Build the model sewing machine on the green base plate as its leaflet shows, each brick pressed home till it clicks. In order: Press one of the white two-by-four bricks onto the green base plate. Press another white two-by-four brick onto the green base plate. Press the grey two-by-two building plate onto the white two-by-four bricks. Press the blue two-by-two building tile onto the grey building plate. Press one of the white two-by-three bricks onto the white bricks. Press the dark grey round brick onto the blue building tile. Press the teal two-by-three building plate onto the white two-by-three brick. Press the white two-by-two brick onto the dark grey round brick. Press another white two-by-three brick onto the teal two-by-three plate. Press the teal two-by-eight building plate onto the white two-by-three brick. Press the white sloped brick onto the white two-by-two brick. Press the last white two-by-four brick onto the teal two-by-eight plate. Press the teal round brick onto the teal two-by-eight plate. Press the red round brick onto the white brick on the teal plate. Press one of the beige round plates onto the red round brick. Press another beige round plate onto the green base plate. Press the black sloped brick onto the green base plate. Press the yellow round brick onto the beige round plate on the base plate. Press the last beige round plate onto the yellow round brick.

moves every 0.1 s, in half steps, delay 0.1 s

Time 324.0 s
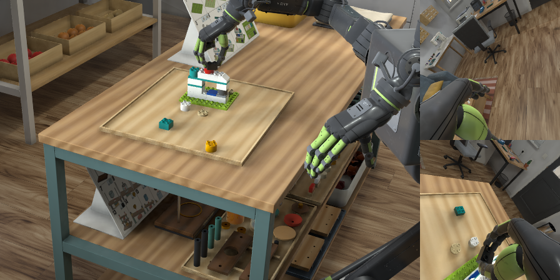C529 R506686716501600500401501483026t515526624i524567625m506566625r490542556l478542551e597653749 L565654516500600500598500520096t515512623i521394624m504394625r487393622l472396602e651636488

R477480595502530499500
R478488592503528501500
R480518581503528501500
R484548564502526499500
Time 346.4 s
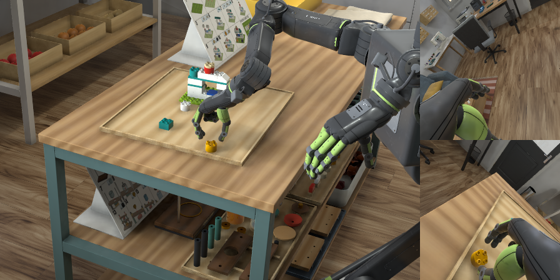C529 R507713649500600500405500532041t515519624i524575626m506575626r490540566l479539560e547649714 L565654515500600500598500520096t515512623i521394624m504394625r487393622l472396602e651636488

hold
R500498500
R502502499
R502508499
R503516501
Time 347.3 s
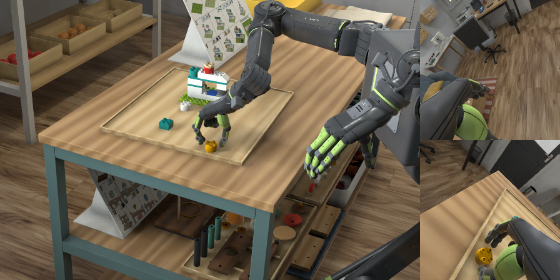C529 R507718648500600500405500532041t515519624i524575626m506575626r490540566l479539560e547652713 L565654515500600500598500520096t515512623i521394624m504394625r487393622l472396602e651636488

R501506502
hold
hold
hold
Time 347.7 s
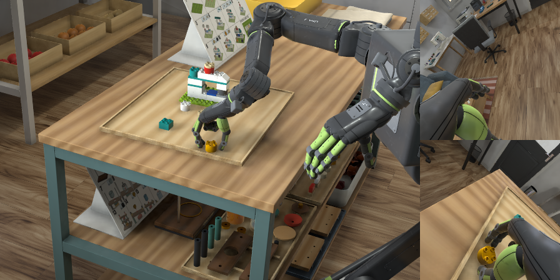C529 R507720648500600500405500532041t515519624i524575626m506575626r490540566l479539560e547653713 L565654515500600500598500520096t515512623i521394624m504394625r487393622l472396602e651636488

hold
hold
R501498504
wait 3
Rt500504501i500494500m500494500
hold
Rt500504501i500494500m500494500
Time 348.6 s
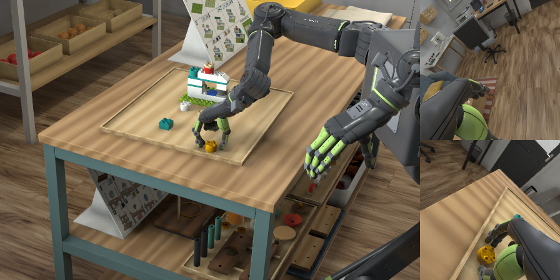C529 R507720649500600500405500532039t515520624i524574626m506574626r490540566l479539560e547653713 L565654515500600500598500520096t515512623i521394624m504394625r487393622l472396602e651636488

Rt500505500i500494500m500494500
Rt500506500i500494500m500494500
Rt500507500i500494500m500494500
Rt500505499i500497499m500498499r500500499
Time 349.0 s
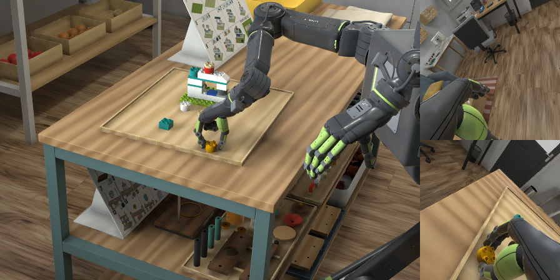C529 R507720649500600500405500532027t515524625i524567626m506566626r490540566l479539560e547653713 L565654515500600500598500520096t515512623i521394624m504394625r487393622l472396602e651636488

Rt500512496i499495498m500496497r500500498l500500498
Rt501519494i498492497m500493496r500500497
Rt502520494i498491497m500492496r500500497l501500497
R503498501t502518495i499490497m500491497r500500497
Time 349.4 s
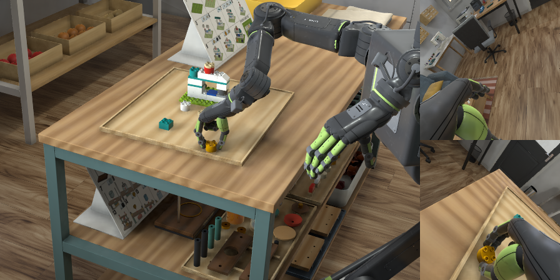C529 R507720649500600500405500532025t515526624i524566626m506566625r490540565l478539558e547653713 L565654515500600500598500520096t515512623i521394624m504394625r487393622l472396602e651636488

Rr500500497l501501497
R501484508r500500497
R502460516500502500500r500500497l500500498
R506448536500506500500r500500497l500500498
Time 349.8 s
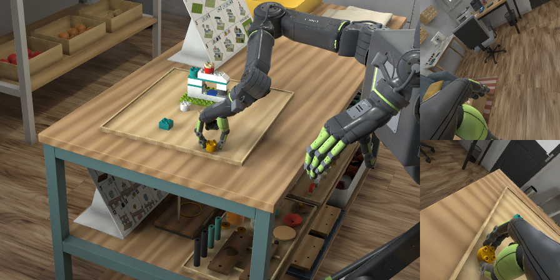C529 R507718650500600500405500532024t515526624i524565625m507566625r490540561l479540555e548651715 L565654515500600500598500520096t515512623i521394624m504394625r487393622l472396602e651636488

R511452567500508500500
R515458587500510500500r500501498l500501498
R516464595500512500500
R516468595500512500500e567492562
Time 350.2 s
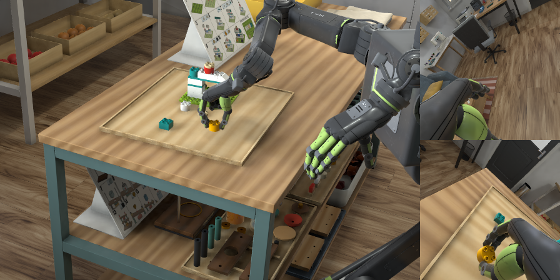C529 R510708664500600500408500539024t515526624i524565625m507566625r490540558l479541553e560648729 L565654515500600500598500520096t515512623i521394624m504394625r487393622l472396602e651637488

R516470595502514499500r500501499l500501499e570492558
R514470596502514499500
R515472593500514500500
R515470593500516500500t503518495r499501499l500500499
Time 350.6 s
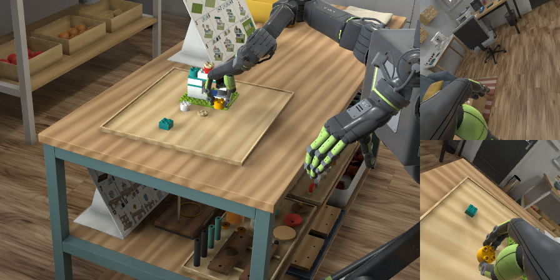C529 R513702683500600500412500547024t515526624i524565625m507566625r490541557l478542552e572647739 L565654515500600500598500520096t515512623i521394624m504394625r487393622l472396602e651637488

R514470596502516499500
R513470594502516499500
R515470593500516500500
R513468594500516500500
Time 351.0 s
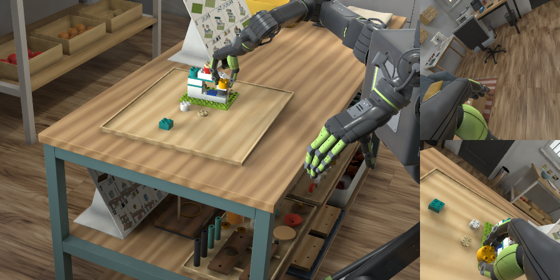C529 R517695706500600500419500558024t516526624i524565625m507565625r490542556l478542551e592651748 L565654515500600500598500520096t515512623i521394624m504394625r487393622l472396602e651637488

R513470594502516499500
R514476596502516499500
R514484596500516500500
R512510581500514500500
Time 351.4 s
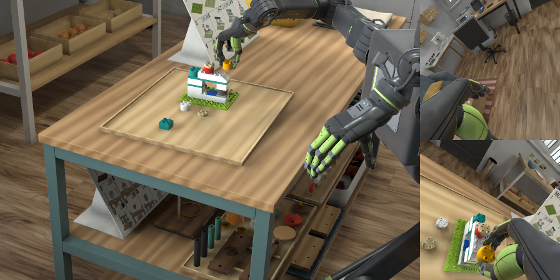C529 R520689728500600499426501568024t516526624i524565625m507565625r490542556l478542551e604654751 L565654516500600500598500520096t515512623i521394624m504394625r487393622l472396602e651637488

R510548558502512499500e533514502
R505576535502512499500e522510502
R501586514501510502500e508506499
R499582503500508500500
